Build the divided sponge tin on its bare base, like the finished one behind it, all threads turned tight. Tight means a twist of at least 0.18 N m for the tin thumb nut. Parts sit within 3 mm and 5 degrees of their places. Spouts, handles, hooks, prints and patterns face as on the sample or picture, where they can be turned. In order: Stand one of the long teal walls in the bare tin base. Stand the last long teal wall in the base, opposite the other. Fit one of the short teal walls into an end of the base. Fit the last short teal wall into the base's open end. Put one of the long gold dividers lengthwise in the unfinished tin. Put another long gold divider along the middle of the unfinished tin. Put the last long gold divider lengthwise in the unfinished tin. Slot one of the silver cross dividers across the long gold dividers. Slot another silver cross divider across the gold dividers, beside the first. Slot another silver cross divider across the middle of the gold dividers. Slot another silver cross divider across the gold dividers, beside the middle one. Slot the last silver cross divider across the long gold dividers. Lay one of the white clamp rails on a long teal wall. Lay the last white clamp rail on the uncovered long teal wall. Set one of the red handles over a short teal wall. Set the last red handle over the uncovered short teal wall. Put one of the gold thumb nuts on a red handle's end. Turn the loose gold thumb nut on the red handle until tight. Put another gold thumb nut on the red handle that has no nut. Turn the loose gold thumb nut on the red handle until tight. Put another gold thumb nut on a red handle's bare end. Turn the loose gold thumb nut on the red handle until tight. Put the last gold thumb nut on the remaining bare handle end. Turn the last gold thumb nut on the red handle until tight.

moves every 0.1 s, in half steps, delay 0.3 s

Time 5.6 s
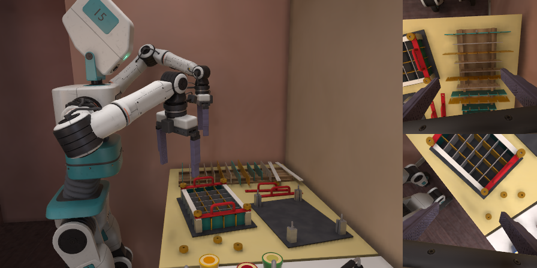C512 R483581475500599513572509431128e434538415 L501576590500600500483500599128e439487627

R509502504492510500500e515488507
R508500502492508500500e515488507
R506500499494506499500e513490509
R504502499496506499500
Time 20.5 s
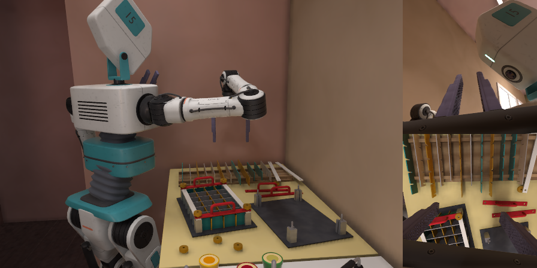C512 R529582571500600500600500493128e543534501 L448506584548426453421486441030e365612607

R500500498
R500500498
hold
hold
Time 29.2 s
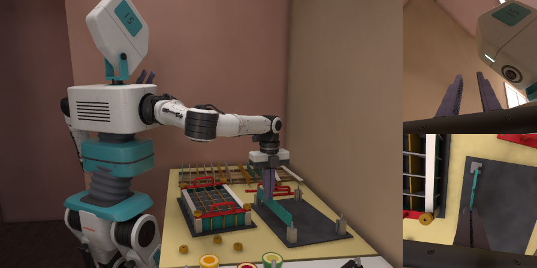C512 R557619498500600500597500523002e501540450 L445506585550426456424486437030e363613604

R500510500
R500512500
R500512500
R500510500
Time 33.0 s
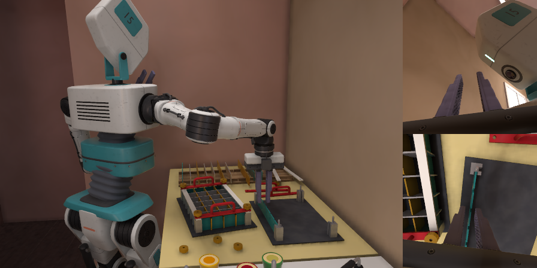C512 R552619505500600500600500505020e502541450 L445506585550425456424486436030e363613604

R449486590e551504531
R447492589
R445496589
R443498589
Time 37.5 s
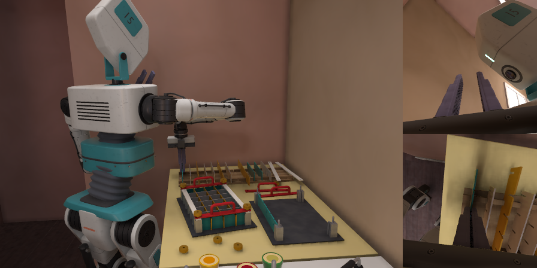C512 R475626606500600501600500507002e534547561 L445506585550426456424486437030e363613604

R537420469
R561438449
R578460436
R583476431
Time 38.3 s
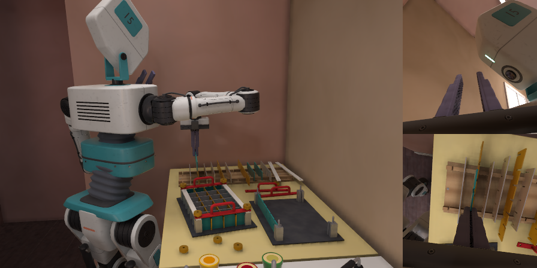C512 R496603588499600501600500507002e545536530 L445506585550426456424486437030e363613604

R586500430
R586500430498498500500
R586500430
R586500430
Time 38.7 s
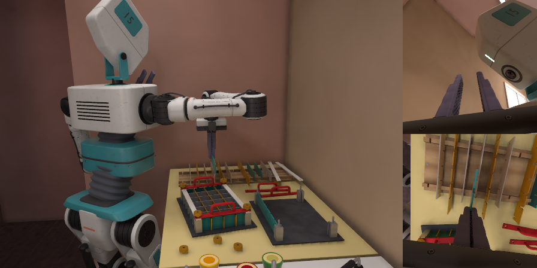C512 R517602571499600501600501507002e544537502 L445506585550426456424486437030e363613604

R586500430
R586500430
R586500430
R586500430
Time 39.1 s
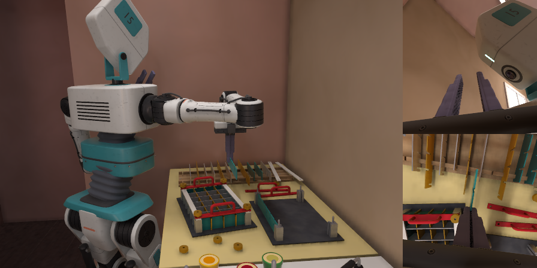C512 R533602557499600501600501508002e536539482 L445506585550426456424486437030e363613604

R586500430e469508463
R585498432e477512473
R585498432
R585500432
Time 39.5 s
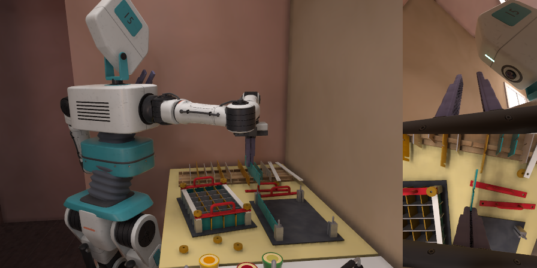C512 R552602542499600501600501507002e528541470 L445506585550426456424486436030e363613604

R586502430
R586502430
R585506432e505504507
R585510434e508504510
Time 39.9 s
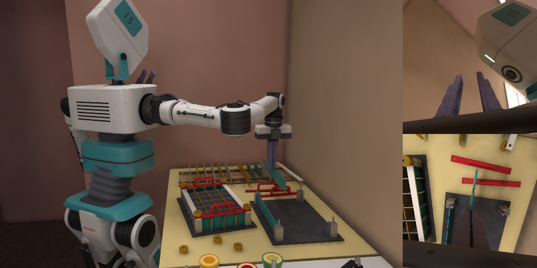C512 R571602526499600501600501508002e525541467 L445506585550426456424486436030e363613604

R580518437e515500517
R573524443
R550530463
R528534481
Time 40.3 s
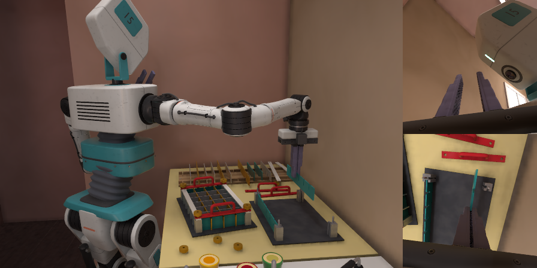C512 R589605511498600501600501507002e527541469 L445506585550426456424486436030e363613604

R511522494
hold
hold
hold
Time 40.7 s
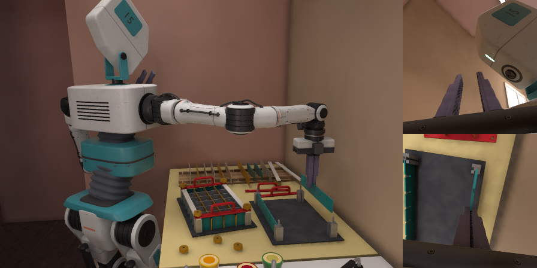C512 R596611505499600501600501508002e529541472 L445506585550426456424486436030e363613604

hold
R500502502
R500504502500498498500
R500506502
R500508500500500500500
R500510500
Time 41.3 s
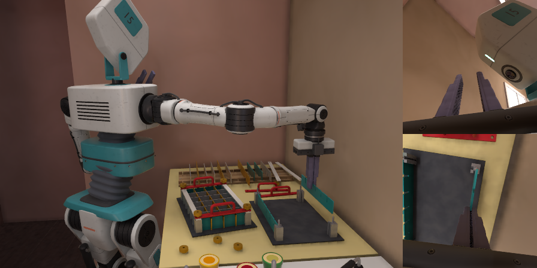C512 R596611506500600501600500508002e529541472 L445506585550426456424486437030e363613604

R500512500
R498512500
R500510500
R500510500
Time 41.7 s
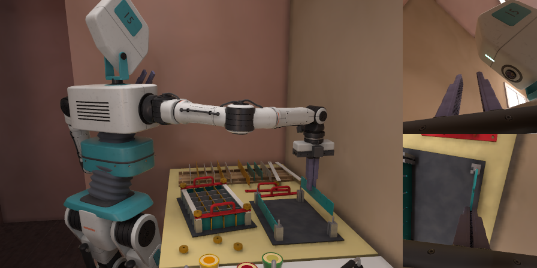C512 R596613506500600501600500508002e529541472 L445506585550426456424486437030e363613604

R500510500
R500510500
R500510500
R500510500
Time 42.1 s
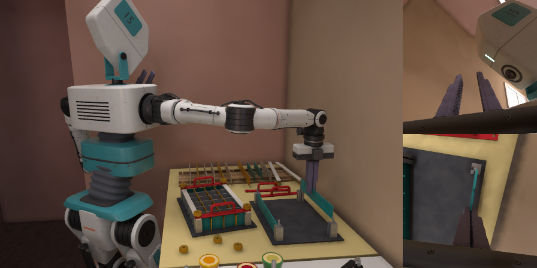C512 R596616506500600501600500508002e529541472 L445506585550426456424486437030e363613604

R500510500
R500510500
R500510500
R500510500
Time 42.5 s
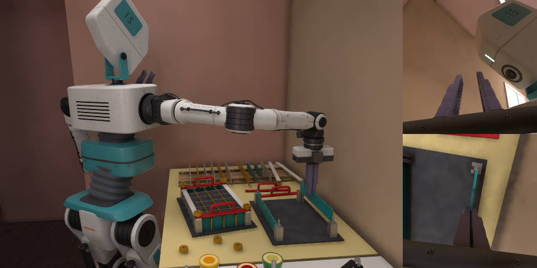C512 R596618506500600501600500508002e529541472 L445506585550426456424486437030e363613604

R500510500
R500512500
R500512500
R500510502
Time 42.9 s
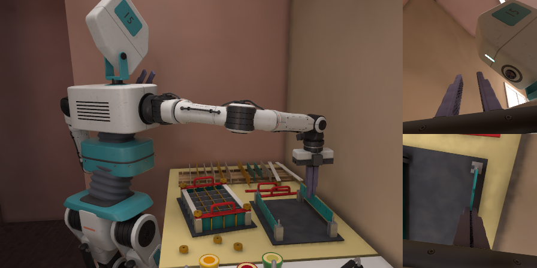C512 R596621506500600501600500508002e530541473 L445506585550426456424486436030e363613604

R500510500
R500510500
R500510500
R500510500
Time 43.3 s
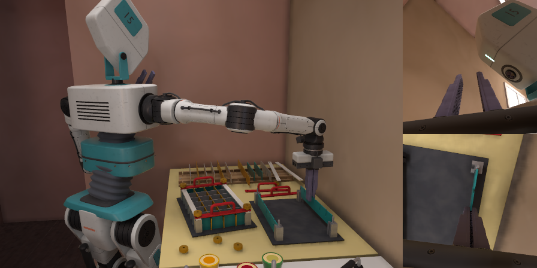C512 R596623506500600501600500508002e530541473 L445506585550426456424486437030e363613604

R500510500
R500510500
R500510500
R500510500
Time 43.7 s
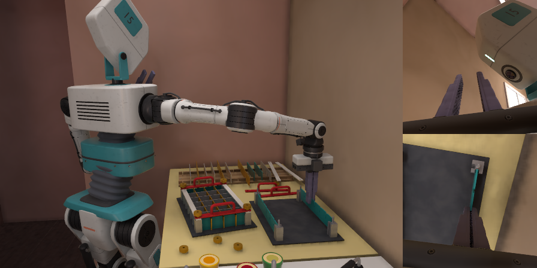C512 R596626506500600501600500508002e530541474 L445506585550426456424486436030e363613604

R500510500
hold
hold
R500502500
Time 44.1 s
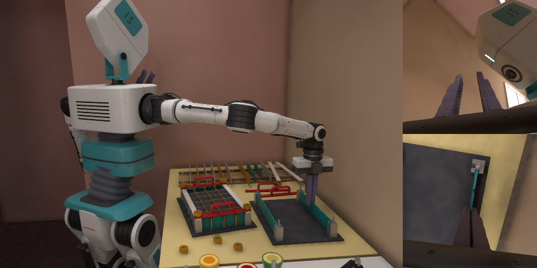C512 R596628506500600501600500508002e531540474 L445506585550426456424486436030e363613604

hold
R500502500500500500518
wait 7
R500498500
R500480500
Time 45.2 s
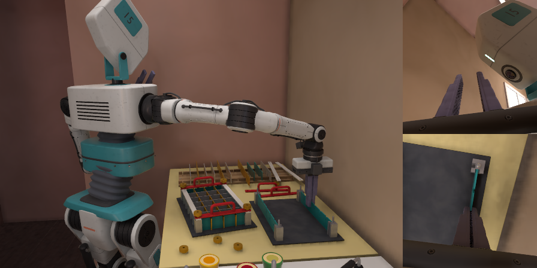C512 R596628506500600501600500508020e531541474 L445506585550425456424486437030e363613604

R499462504e493504493
R494444519e495506493
R488438538
R481452565
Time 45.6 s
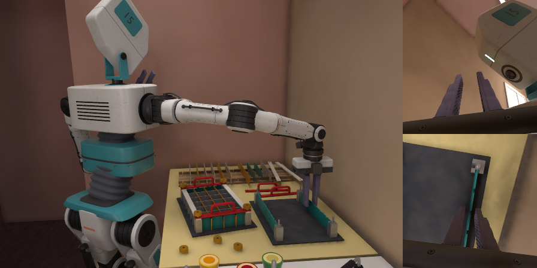C512 R596626506500600501600500508020e530541473 L445506585550426456424486437030e363613604

R474474587
R472490598
R472496600
R472500600
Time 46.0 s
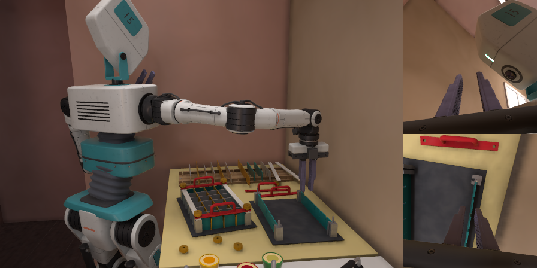C512 R593614517500600501600499508020e531541475 L445506585550425456424486437030e363613604

R472500598
R472500598
R470500598
R470500598500502500500
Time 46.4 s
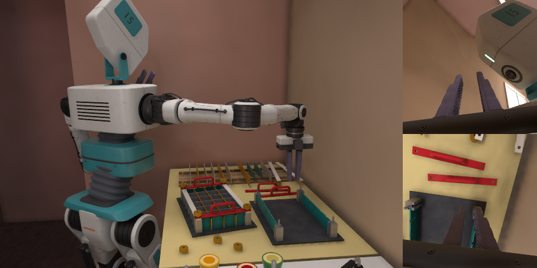C512 R587614538500600500600500508020e537540484 L445506585550425456424486437030e363613604

R472500598
R472500598e523494570
R472500598e517490575 Le498500502
R472500598
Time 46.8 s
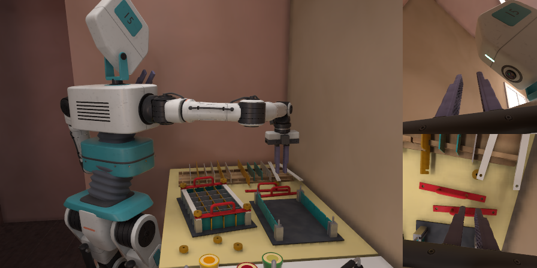C512 R580614560500600500600500507020e543540498 L445506585550425456424486436030e363613604

R472500598
R470504600
R472506598
R474508591
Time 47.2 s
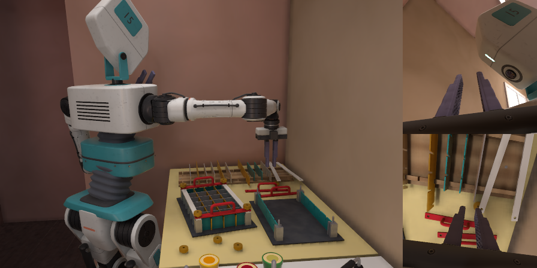C512 R574614582500600500600500507020e546538515 L445506585550425456424486436030e363613604

R477514581
R485520556
R492524531
R498516512
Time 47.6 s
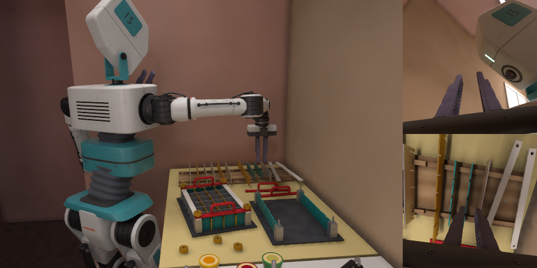C512 R568615602500600500600500507020e545539533 L445506585550425456424486436030e363613604

hold
R500500500
hold
R500502500
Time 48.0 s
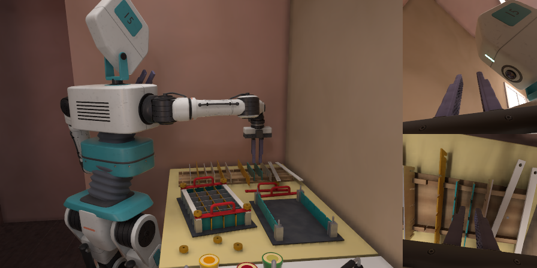C512 R566619608500600500600500507020e544541537 L445506585550425456424486436030e363613604

R500510500
R500522498500502500500
R500530498
R500534498
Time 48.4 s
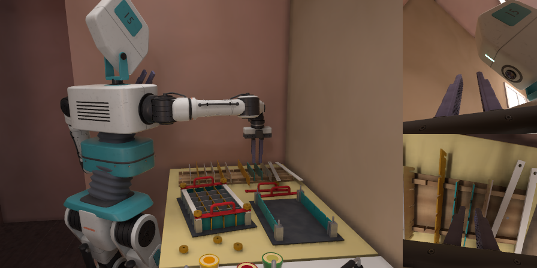C512 R566620609500600500600500507020e544541537 L445506585550426456424486436030e363613604

R500526500
R500516500
R500506500
R500502500
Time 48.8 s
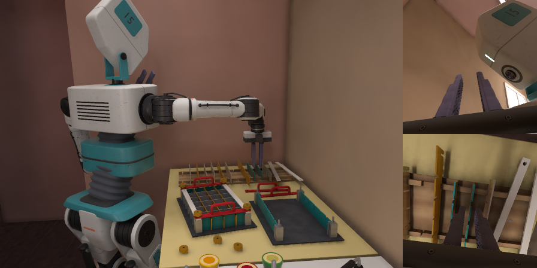C512 R566626608500600500600500506020e544544538 L445506585550426456424486436030e363613604

R500500500500500500480
hold
hold
hold
hold
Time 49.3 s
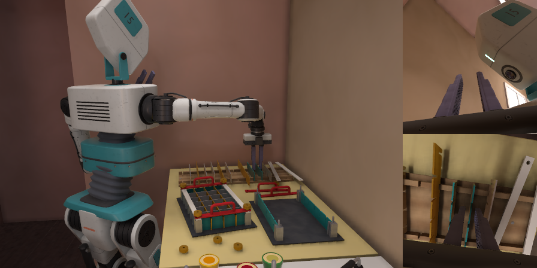C512 R566627608500600500600500506020e544544538 L445506585550426456424486436030e363613604

hold
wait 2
R500480500
R500456498
R502430492500506500500
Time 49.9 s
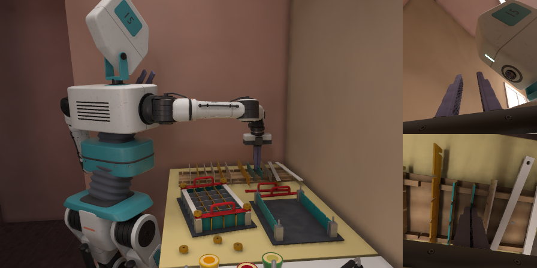C512 R566627608500600500600500506002e544544538 L445506585550426456424486437030e363613604

R502420478500512502500
R505432446500520502500e508468442
R509454414498528500500
R513472396498530502500
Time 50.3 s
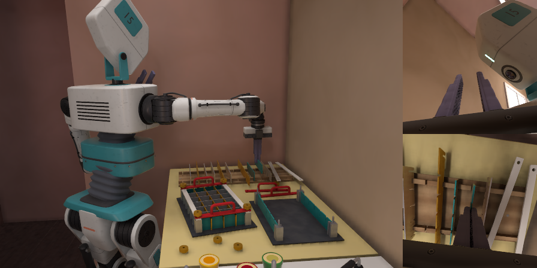C512 R567614606500600501600500502002e545539534 L445506585550425456424486437030e363613604

R513482395500530502500
R512490392500532502500
R512494392500532500500
R514498393498530500500
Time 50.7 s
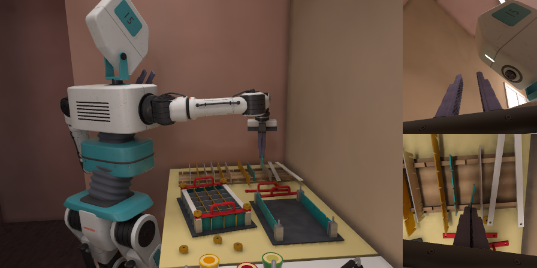C512 R569607585500600501598500480002e546536513 L445506585550426456424486437030e363613604

R513500395498530502500
R513500395498530502500
R512500392500530500500
R512500392500532500500
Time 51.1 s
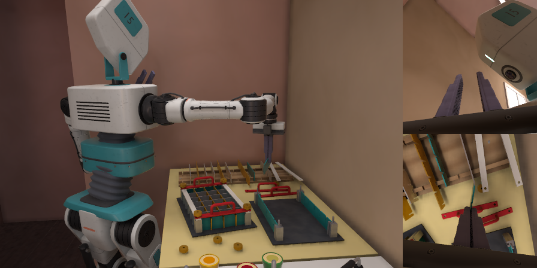C512 R572606562500600501590500457002e541539493 L445506585550426456424486437030e363613604

R512500392498532500500
R514500393498530500500e455514440
R514500393500530502500e454518444
R513500395500530502500e455516450
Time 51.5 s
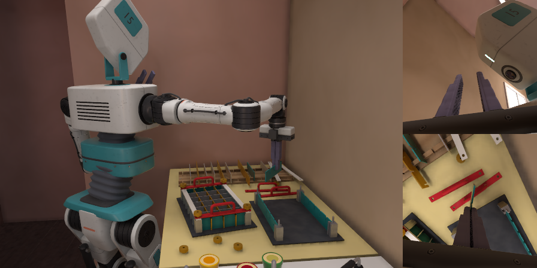C512 R574606538500600501578500437002e532541476 L445506585550426456424486437030e363613604

R514500393498532500500e454510454
R514500393498532500500e457508461
R514500393500530500500e458508465
R511500394500530500500e461508470
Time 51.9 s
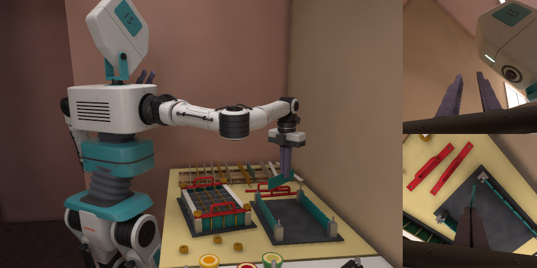C512 R577606515500600501561501421002e522544464 L445506585550426456424486437030e363613605

R511500394498530500500
R514502393498530500500
R514504393498532500500
R512508398498532500500e480502488
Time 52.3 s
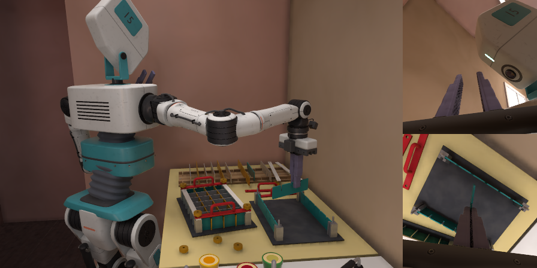C512 R580606491500600501541501409002e513545457 L445506585550426456424486436030e362612604

R510512410498530500500e487510493
R509518435498526500500
R504520460498522500500
R502514482498514500500
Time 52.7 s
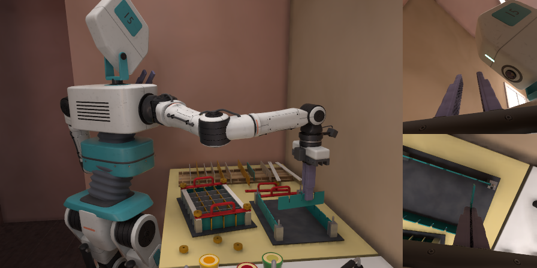C512 R583608469500600501518501402002e509546455 L445506585550426456424486437030e363613604

hold
hold
hold
R502500502
